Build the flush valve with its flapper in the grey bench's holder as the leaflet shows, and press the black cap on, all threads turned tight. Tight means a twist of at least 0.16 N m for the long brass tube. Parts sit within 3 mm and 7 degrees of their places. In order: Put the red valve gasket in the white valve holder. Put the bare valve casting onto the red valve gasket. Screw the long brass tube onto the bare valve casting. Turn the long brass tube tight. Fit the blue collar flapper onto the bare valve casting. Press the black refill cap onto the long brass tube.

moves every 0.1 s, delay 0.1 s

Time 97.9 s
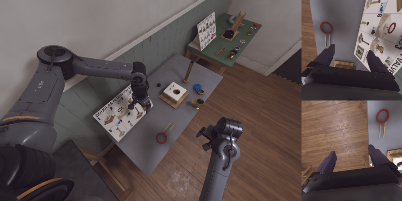C558 R577667288500600500425500566094e544642209 L490671343500600500425500566094e423573333 E541558

hold
B501499501
B503496505
B506492509
B509488514
B512484519
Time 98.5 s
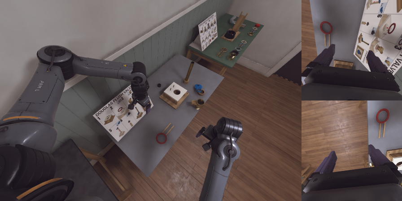C558 R577667288500600500425500566094e544642209 L490671343500600500425500566094e423573333 E541558

B515480524
B518476528
B520473532
B523469536
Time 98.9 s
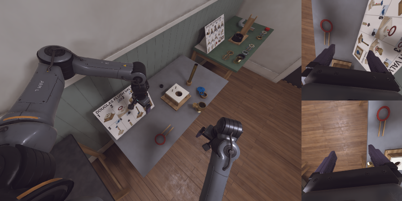C558 R577667288500600500425500566094e544642209 L490671343500600500425500566094e423573333 E541558

B526466540
B529463544
B531461548
B533458551
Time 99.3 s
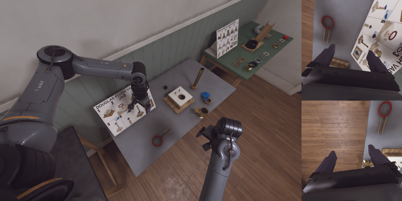C558 R577667288500600500425500566094e544642209 L490671343500600500425500566094e423573333 E541558

B535455554
B538453557
B540451560
B541449562
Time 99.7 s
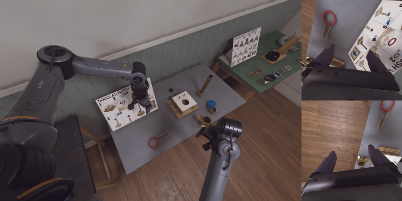C558 R577667288500600500425500566094e544642209 L490671343500600500425500566094e423573333 E541558

B542447564
B543446565
B545445567
B546444568
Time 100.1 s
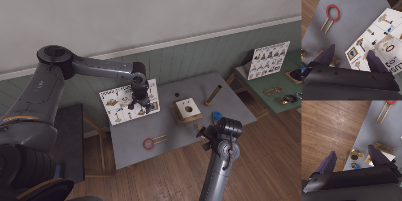C558 R577667288500600500425500566094e544642209 L490671343500600500425500566094e423573333 E541558

B546443569
B546443570
B547443570
B547443570
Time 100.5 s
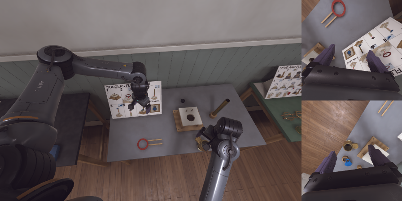C558 R577667288500600500425500566094e544642209 L490671343500600500425500566094e423573333 E541558

B546443569
B545444568
B545445567
B544446566
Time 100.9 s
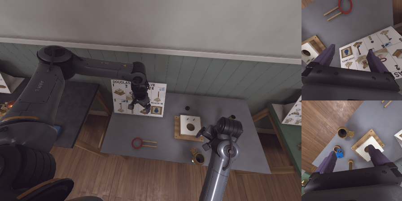C558 R577667288500600500425500566094e544642209 L490671343500600500425500566094e423573333 E541558

B543447564
B541449562
B539451560
B537453557
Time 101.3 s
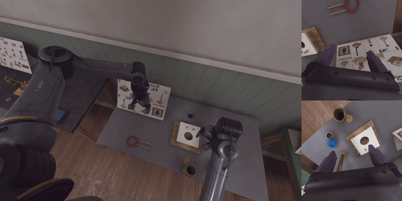C558 R577667288500600500425500566094e544642209 L490671343500600500425500566094e423573333 E541558

B535455554
B534458551
B532460548
B529463544
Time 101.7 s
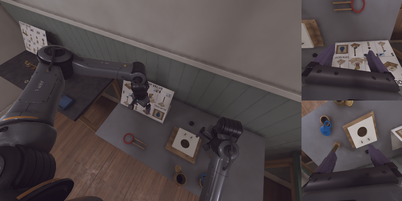C558 R577667288500600500425500566094e544642209 L490671343500600500425500566094e423573333 E541558

B526466540
B523469537
B520473533
B518476528
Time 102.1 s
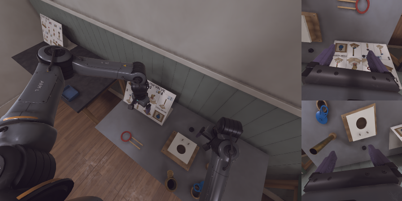C558 R577667288500600500425500566094e544642209 L490671343500600500425500566094e423573333 E541558

B515480523
B512484519
B509488515
B506491510
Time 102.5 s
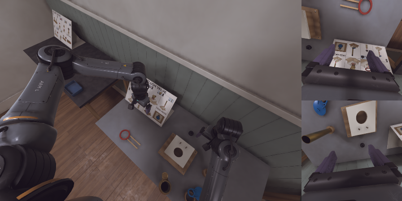C558 R577667288500600500425500566094e544642209 L490671343500600500425500566094e423573333 E541558

B503495505
hold
hold
hold
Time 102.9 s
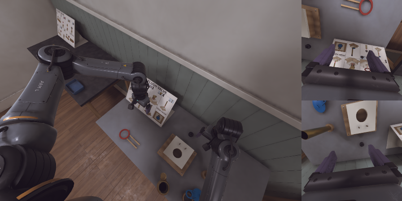C558 R577667288500600500425500566094e544642209 L490671343500600500425500566094e423573333 E541558

hold
E492501
E468503
E436506
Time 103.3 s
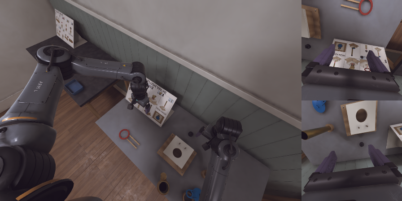C558 R576667289500600500424500565094e544642210 L488671342500600500424500565094e421573332 E540558

E405509
E386511
E384512
E401510
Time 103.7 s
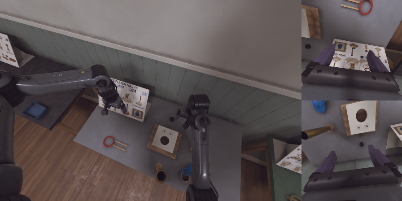C561 R548666314500600500405500530094e549641229 L446670328500600500405500530094e389572293 E517560

E433507
hold
hold
hold
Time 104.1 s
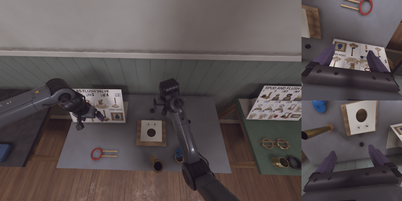C562 R523665324500600500400500501094e548641242 L421670308500600500400500501094e376572258 E500562

hold
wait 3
R500499501
R501496505503498499500
R503491512507494497500
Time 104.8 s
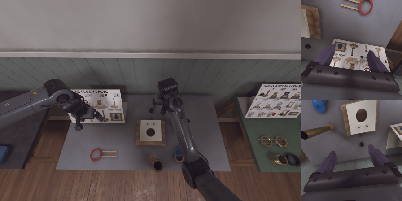C562 R522665324500600501400500500094e548641243 L420670308500600500400500500094e376572257 E500562

R505486519510491495500
R505480526514488493500
R506474531517484491500
R505468534520480489500
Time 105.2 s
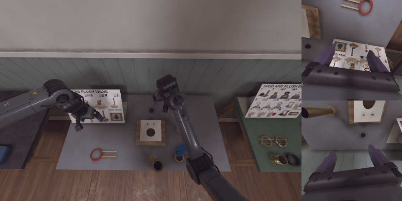C562 R524658334508598519402511485094e553639246 L420670308500600500400500500094e376572257 E500562

R503462536522476487500
R500459535523473484500
R496457532522470481500
R493458527522468477500
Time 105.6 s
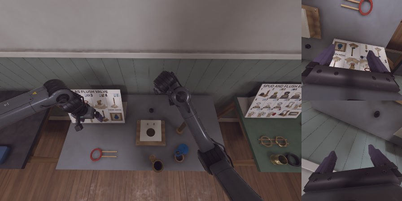C562 R525641349514583554419541458094e565635255 L420670308500600500400500500094e376572257 E500562

R491463520520466474500
R491471513517464472500e547473516
R491480506514462470500
R496493498511462467500
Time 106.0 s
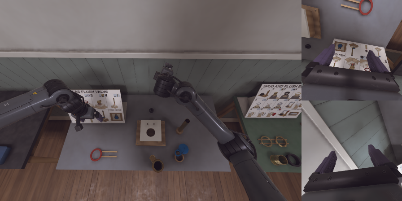C562 R521626357507559581472579445094e584624263 L420670308500600500400500500094e376572257 E500562

R504506491507464465500e550462506
R514519484502465465500e548460501
R526530478497467465500e547461495
R539539472493470466500e546461489
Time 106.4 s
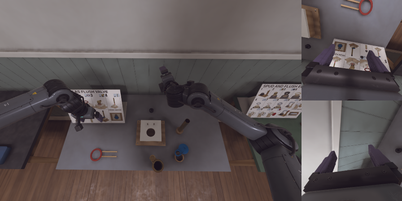C562 R524631352490553584544578456094e605607266 L420670308500600500400500500094e376572257 E500562

R551543466489472468500e544461483
R561544459485475471500e541462478
R568544452482479474500e536464475
R570540446480482477500e531468473
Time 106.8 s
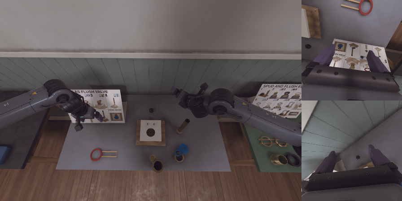C562 R548649335488572568588540473094e624590259 L420670308500600500400500500094e376572257 E500562

R568535441479484481500e530473469
R564530437478487485500e525477469
R558524435478490489500e521482468
R550518437479492492500e518483470
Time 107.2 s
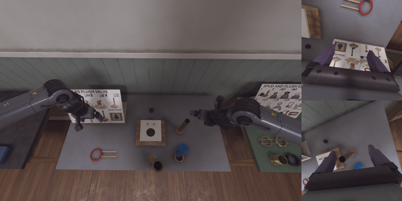C562 R577664309498592540599508487094e637578245 L420670307500600500400500500094e376572257 E500562

R540514439480493495500e513488473
R531511444482495497500e511492476
R524508450485496499500e509494477
R517505459488497500500e507494482
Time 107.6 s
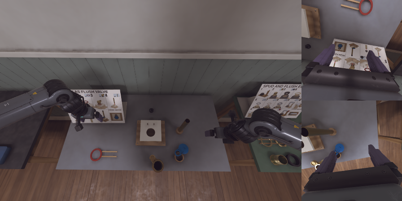C562 R593670283501599513600499496094e644573232 L420670307500600500400500500094e376572257 E500562

R511503469490498500500
R507501478493499500500
R504501487496500501500
hold
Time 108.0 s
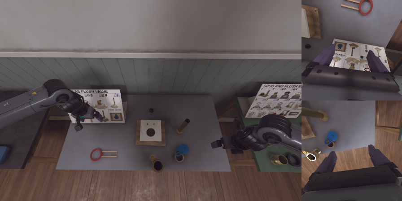C562 R598670270500600501600500498094e647571225 L420669308500600500400500500094e376572257 E500562

hold
hold
hold
L498501491500502500460
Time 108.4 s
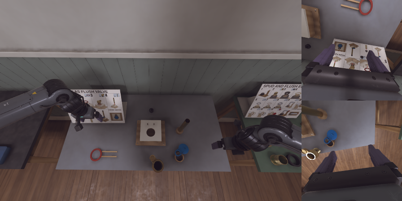C562 R598670270500600500600500498094e647571224 L420669308500600500400500500094e376572257 E500562

L495505481500506500460
L491518471500516499460
L490530465500526498500
L490537462500531498460
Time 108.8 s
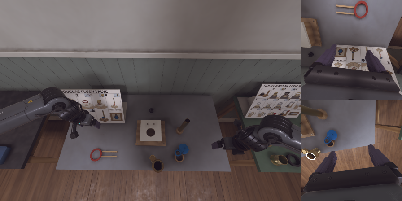C562 R598670270500600500600500498094e647571224 L417675298501600500402501518079e372573252 E500562

L490539463500533498460e489509480
L490540464501534497500e491507482
L490540465501534497500
L490542465501535498500
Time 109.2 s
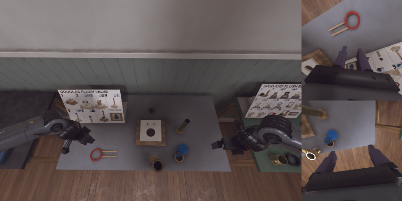C562 R598671270500600500600500498094e647571224 L413692282504600499423504563031e367578243 E500562

L491542467502535498500
L492543468502534497500
L491543469502533497500e500518491
L492544471502532497500e502522492
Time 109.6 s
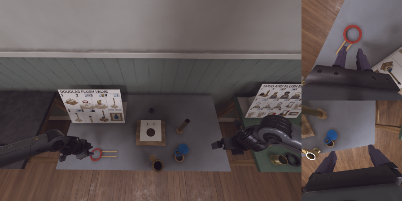C562 R598671270500600500600500498094e647571224 L409712268507600498465504594031e366584238 E500562

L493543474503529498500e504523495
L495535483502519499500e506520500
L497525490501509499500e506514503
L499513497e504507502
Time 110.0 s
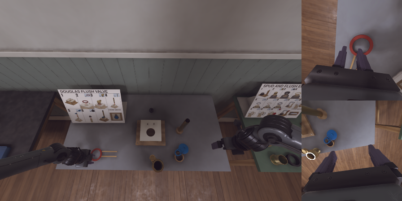C562 R598670270500600500600500498094e647571224 L406728258509600498500502600031e368593237 E500562

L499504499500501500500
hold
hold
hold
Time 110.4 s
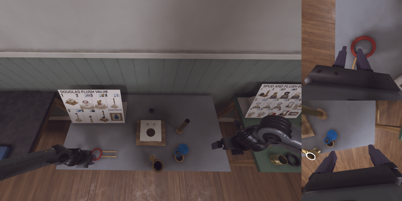C562 R598671270500600500600500498094e647571224 L406731258510600498502502600031e369595238 E500562

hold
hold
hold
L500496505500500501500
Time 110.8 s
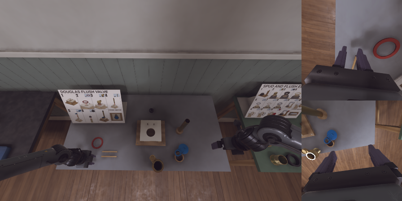C562 R598671270500600500600500498094e647571224 L406731258510600498502502600031e369595238 E500562

L499492512501500502500
L497492525501500503500
L496496532500500504500
L497501536501500505500
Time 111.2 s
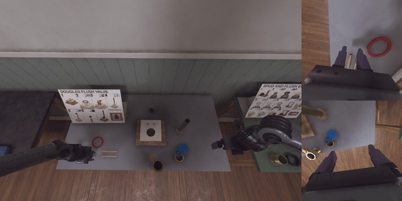C562 R598671270500600500600500498094e647571224 L405728265506600499502501600031e370594239 E500562

L497505533501500505500
L498508523501500504500
L499509513
L499506504
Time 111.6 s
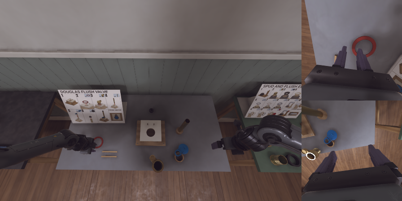C562 R598671270500600500600500498094e647571224 L404731277500600500502500600031e375598247 E500562

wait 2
L500500500
hold
L499501502
L499501503
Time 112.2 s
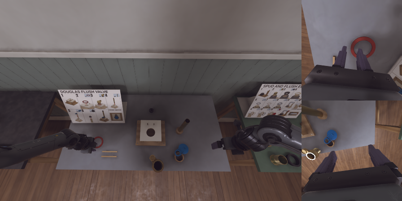C562 R598671270500600500600500498094e647571224 L404732278500600500502500600031e376599248 E500562

L500501503
hold
hold
hold
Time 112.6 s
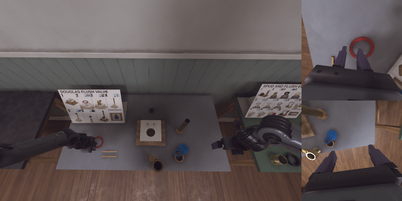C562 R598671270500600500600500498094e647571224 L404732279500600500502500600031e377599248 E500562

L500508500
L500516500
L502517499e510510507
L500514500
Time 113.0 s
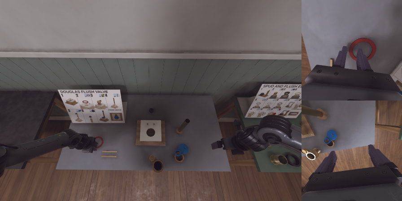C562 R598671270500600500600500498094e647571224 L404736279500600500502500600031e379601249 E500562

L500508501500499500500
hold
L500500500
hold
L500500500500500500469
hold
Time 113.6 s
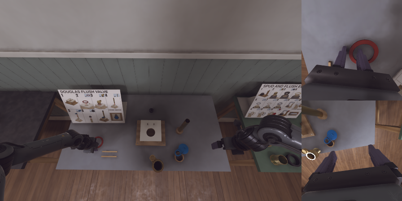C562 R598671270500600500600500498094e647571224 L404739279500600500501500600031e381604250 E500562

hold
hold
hold
hold
hold
